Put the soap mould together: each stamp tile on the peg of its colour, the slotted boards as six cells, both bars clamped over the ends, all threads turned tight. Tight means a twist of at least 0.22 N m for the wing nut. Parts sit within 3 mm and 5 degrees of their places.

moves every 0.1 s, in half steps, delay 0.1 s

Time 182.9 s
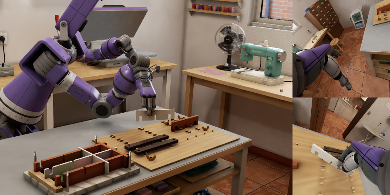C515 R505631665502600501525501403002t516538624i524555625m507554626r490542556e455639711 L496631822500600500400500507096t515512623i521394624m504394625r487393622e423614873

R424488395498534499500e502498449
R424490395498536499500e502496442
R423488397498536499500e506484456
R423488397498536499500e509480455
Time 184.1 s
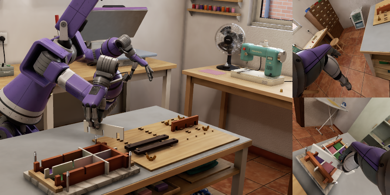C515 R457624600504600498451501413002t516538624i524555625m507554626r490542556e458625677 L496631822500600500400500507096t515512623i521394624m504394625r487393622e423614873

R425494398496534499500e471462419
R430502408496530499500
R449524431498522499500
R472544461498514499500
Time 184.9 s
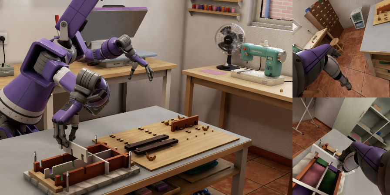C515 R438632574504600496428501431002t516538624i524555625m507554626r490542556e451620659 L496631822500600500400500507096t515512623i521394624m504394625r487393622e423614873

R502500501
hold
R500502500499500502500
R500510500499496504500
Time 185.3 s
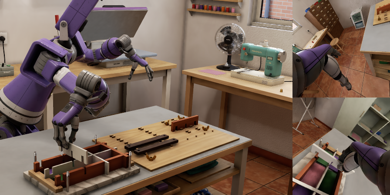C515 R438632574504600496428500431001t516538624i523555625m506554626r490543556e451620660 L496631822500600500400500507096t515512623i521394624m504394625r487393622e423614873

R502518501501492504500
R502524501
R500526500499498502500
R500524500
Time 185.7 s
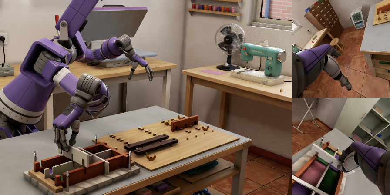C515 R439636574502600496431499428001t516538624i523555625m506554626r490543556e450623661 L496631822500600500400500507096t515512623i521394624m504394625r487393622e423614873

R500520500
R500512500
hold
hold
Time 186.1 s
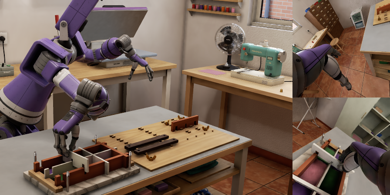C515 R438640574502600496431498428001t516538624i523555625m506554626r490543556e450625662 L496631822500600500400500507096t515512623i521394624m504394625r487393622e423614873

R500500500
R502504499504500501500
R502510499505500504500
R501512498
R500512500502500501500
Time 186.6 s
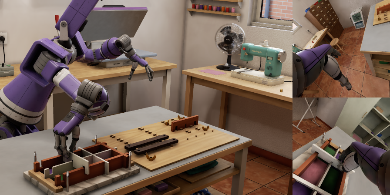C515 R439641574500600498431499428001t516538624i523555625m506554626r490543556e449625661 L496631822500600500400500507096t515512623i521394624m504394625r487393622e423614873

R500512500
R501512498502500501500
R501512498503500503500
R501510498
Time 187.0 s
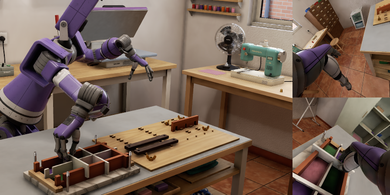C515 R439644574500600499431499428001t516538624i523555625m506554626r490543556e449626661 L496631822500600500400500507096t515512623i521394624m504394625r487393622e423614873

R500512500501500502500
R500512500
R500512500
hold
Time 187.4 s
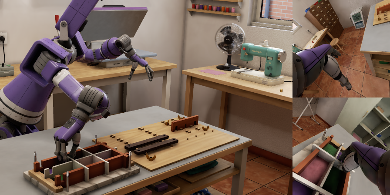C515 R439646574498600500431499428001t516538624i523555625m506554626r490543556e448627661 L496631822500600500400500507096t515512623i521394624m504394625r487393622e423614873

hold
hold
R502502501502500501500t500506498i499497499m500497499
Rt500499500i500499500m500499500
Ri500501500m500501500
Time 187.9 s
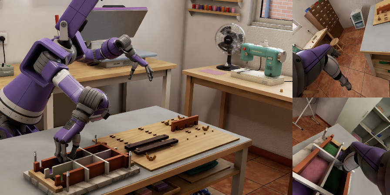C515 R439647574498600501431499428002t515538624i523555625m506554626r490543556e448627661 L496631822500600500400500507096t515512623i521394624m504394625r487393622e423614873

R500502500t500499500i500502500m500502500
Rt500498500i500502500m500503500
Rt500497500i500503500m500503500
Rt500492500i500508500m500509500r500498504
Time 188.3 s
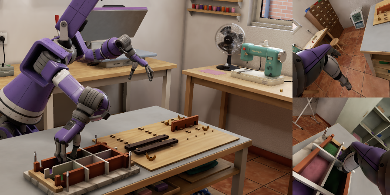C515 R439647574498600501431499428007t515535624i523557625m506557626r490543556e448627661 L496631822500600500400500507096t515512623i521394624m504394625r487393622e423614873

Rr500499505
Rr500499505
Rr500499506
Rm500500499
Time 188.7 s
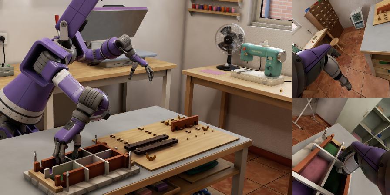C515 R439647574498600501431499428022t515528624i523565625m506565626r490542561e448627661 L496631822500600500400500507096t515512623i521394624m504394625r487393622e423614873

Rr500499504
R500492500
R500478500
R500456500
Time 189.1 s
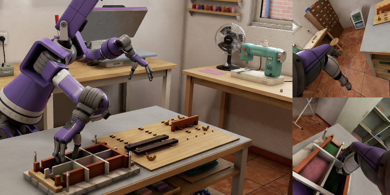C515 R439646574498600501431499428022t515528624i523565625m506565625r490540566e448626661 L496631822500600500400500507096t515512623i521394624m504394625r487393622e423614873

R500436500
R500426500
R500424500
R500432500
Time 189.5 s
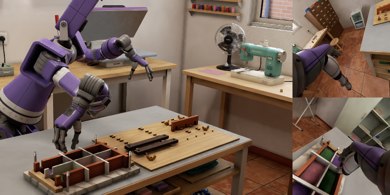C515 R439633574498600501431499428022t515528624i523565625m506565625r490540566e449621659 L496631822500600500400500507096t515512623i521394624m504394625r487393622e423614873

R500452500500500500500
R498474499
R500488500
hold
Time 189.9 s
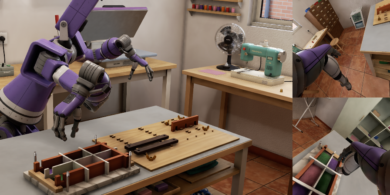C515 R439624574498600501431499428022t515528624i523565625m506565625r490540566e450614656 L496631822500600500400500507096t515512623i521394624m504394625r487393622e423614873

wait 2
R502500499
R511498499498498499500
R527492499495496496500
R549484503491492493500
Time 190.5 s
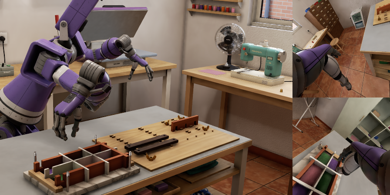C515 R440624574498600500431499428022t515528624i523565625m506565625r490540566e450614656 L496631822500600500400500507096t515512623i521394624m504394625r487393622e423614873

R571476506488488490500e513496514
R589470508486486490500e510500515
R610466516485482487500e514498516
R629462528484478483500e518496524
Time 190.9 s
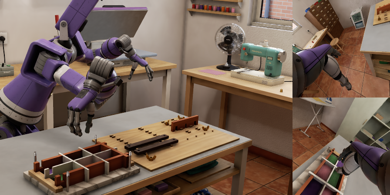C515 R454619575504600493436497423022t515528624i523565625m506565625r490540566e453613659 L496631822500600500400500507096t515512623i521394624m504394625r487393622e423614873

R650458544483474479500e521496529
R661458562484472477500e522496531
R674458584486468477500e525494536
R680460607490464476500e526492541
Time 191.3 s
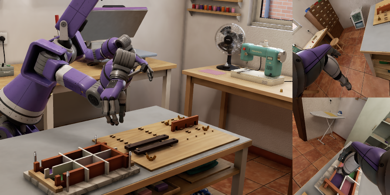C515 R484611583519597483450495414022t515528624i523565625m506565625r490540566e457612664 L496631822500600500400500507096t515512623i521394624m504394625r487393622e423614873

R680462630492460477500e525492542
R669460643493456481500e525486538
R654452647491450487500e520478531
R643450657490442491500e520472526
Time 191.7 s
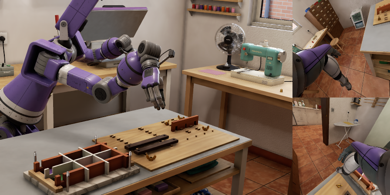C515 R520603608537592485474494404022t515528624i523565625m506565625r490540566e462610672 L496631822500600500400500507096t515512623i521394624m504394625r487393622e423614873

R625458662491442495500e518470526
R605472665491444502500e515470527
R592484669492446506500e513468527
R574500666493450509500e512470524
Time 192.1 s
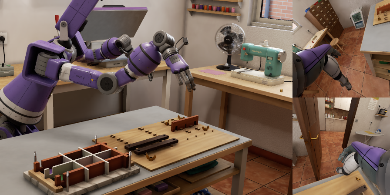C515 R547594642543590494513487402022t515528624i523565625m506565625r490540566e466603679 L496631822500600500400500507096t515512623i521394624m504394625r487393622e423614873

R557516657495454511500e510476524
R540526644496460515500e508472523
R528538635495464517500e509472521
R516542615495470519500e503474518
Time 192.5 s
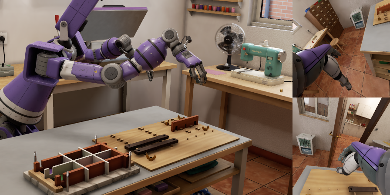C515 R559597675535594502545485412022t515528624i523565625m506565625r490540566e468597684 L496631822500600500400500507096t515512623i521394624m504394625r487393622e423614873

R506550597496474522500e505478520
R500548581498480520500e505478520
R494548565498484520500e502480515
R492546552496488520500e500480515
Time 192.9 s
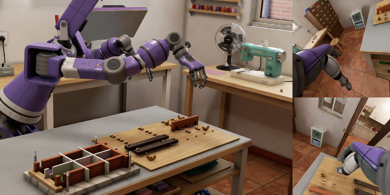C515 R560607696521598503561489422022t515528624i523565625m506565625r490540566e469592689 L496631822500600500400500507096t515512623i521394624m504394625r487393622e423614873

R490542537497492518500e504482516
R489536526498496516500e499482510
R488532520498496514500e498484506
R490526514499498510500e502490507
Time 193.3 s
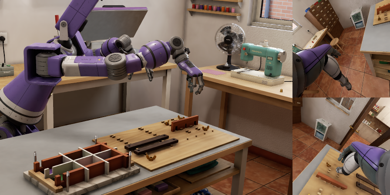C515 R557616705508600501567496426022t515528624i523565625m506565625r490540566e470588692 L496631822500600500400500507096t515512623i521394624m504394625r487393622e423614873

R492522508500500508500e502496507
R493516504498500508500e500496506
R495510503498500506500e499490504
R498506501e499494502
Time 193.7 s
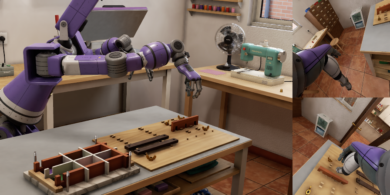C515 R555620707501600500568499426022t515528624i523565625m506565625r490540566e470587693 L496631822500600500400500507096t515512623i521394624m504394625r487393622e423614873

R498502499
hold
hold
hold
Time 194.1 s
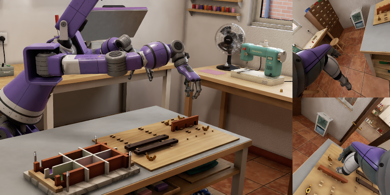C515 R555621707500600500567500426022t515528624i523565625m506565625r490540566e470586693 L496631822500600500400500507096t515512623i521394624m504394625r487393622e423613873

R500512500t500499500i500501500m500501500
R500528500
R501550498
R501562498
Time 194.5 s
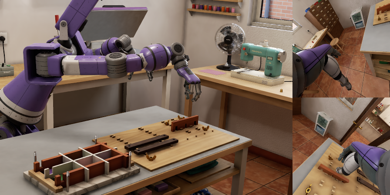C515 R555625707500600500567500426024t515527624i523566625m506566625r490540566e470588692 L496631822500600500400500507096t515512623i521394624m504394625r487393622e423613873

R498568499
R498564499
R498550499
R498534499
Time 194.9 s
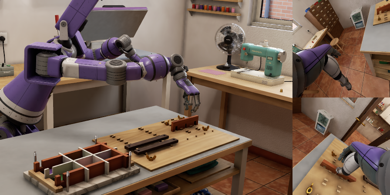C515 R554638706500600500568500426024t515527624i523566625m506566625r490540566e470595690 L496631822500600500400500507096t515512623i521394624m504394625r487393622e423613873

R500516500
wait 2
R500500500
R500502500
R500512500501502502500
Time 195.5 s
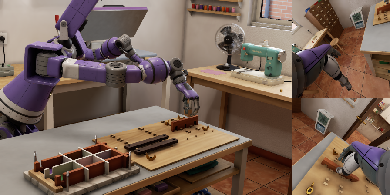C515 R554641706500600500567500426024t515527624i523566625m506566625r490540566e470598690 L496631822500600500400500507096t515512623i521394624m504394625r487393622e423613873

R499522502
R499528502500500500500
R500532500
R501526498
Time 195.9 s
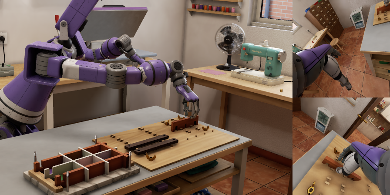C515 R554645707499600500567501426024t515527624i523566625m506566625r490540566e470599691 L496631822500600500400500507096t515512623i521394624m504394625r487393622e423613873

R500520500
hold
hold
R500500500
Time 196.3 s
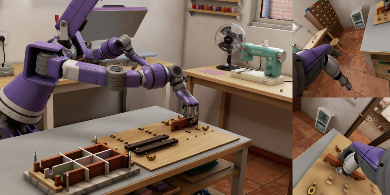C515 R554650707500600500567500426024t515527624i523566625m506566625r490540566e469602691 L496631822500600500400500507096t515512623i521394624m504394625r487393622e423614873

hold
Rt500503500i500498500m500498500
Rt500506500i500495500m500496500
Rm500496500
Rt500505500i500495500m500496500
Rt500505500i500495500m500496500
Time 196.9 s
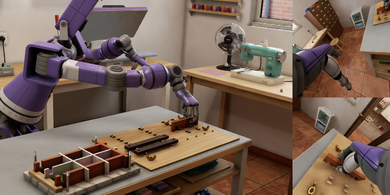C515 R554650707500600500567500426015t515532624i523561625m506562625r490540566e469602691 L496631822500600500400500507096t515512623i521394624m504394625r487393622e423614873

Ri500495500m500496500
Rt500501500i500499500m500495500
Rt500502499i500498499m500499500
Rt500507498i499497499m500499499r500500499
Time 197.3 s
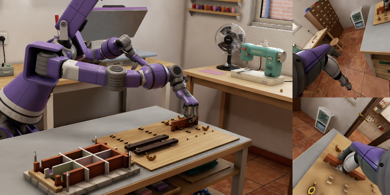C515 R554650707500600500567500426010t515534625i524559626m507558626r490540566e469602691 L496631822500600500400500507096t515512623i521394624m504394625r487393622e423613873

Rt501512496i499495498m499498498r500500497
R500498500t501513496i499494498m499496498
R500490500m500495498r500500497
R500478500m500495498r500500497
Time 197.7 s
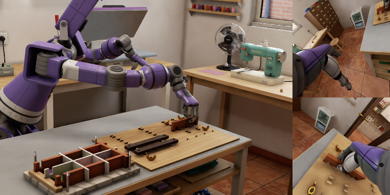C515 R554649707500600500567500426008t515536624i524558625m506559625r490540563e469602691 L496631822500600500400500507096t515512623i521394624m504394625r487393622e423614873

R500464500e503474497
R500456500r500500497
R501460498
R500474500r500501497
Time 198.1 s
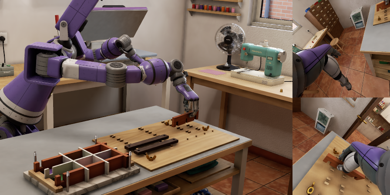C515 R554642707500600500567500426008t515536624i524558625m506559625r490540560e470598690 L496631822500600500400500507096t515512623i521394624m504394625r487393622e423614873

R500488500
hold
R500498500r500501498
hold
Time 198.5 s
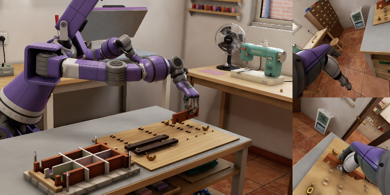C515 R554640707500600500567500426008t515536624i524558625m506559625r490541557e470596690 L496631822500600500400500507096t515512623i521394624m504394625r487393622e423614873

B499499500
B496497501
B491491504
B484485507
